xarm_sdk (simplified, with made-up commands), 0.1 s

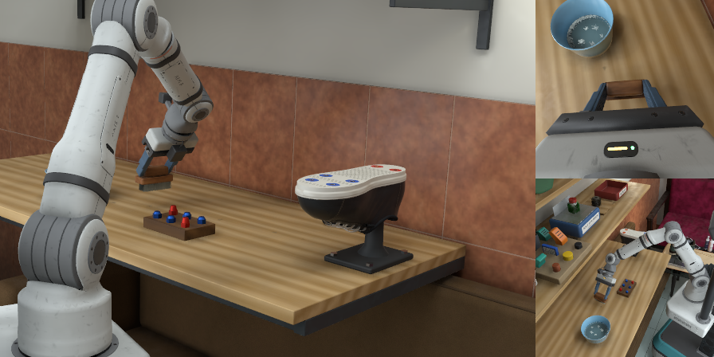R 436 507 91, -10 64 -76, 99 15 0, 63. Base. Camera -330 -1206 478, 52 83 -21, 85 -52 4
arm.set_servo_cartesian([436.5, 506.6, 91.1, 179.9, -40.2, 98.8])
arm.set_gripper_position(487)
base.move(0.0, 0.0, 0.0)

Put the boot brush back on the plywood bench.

arm.set_servo_cartesian([435.9, 509.7, 57.9, 179.9, -40.2, 102.8])
arm.set_gripper_position(410)
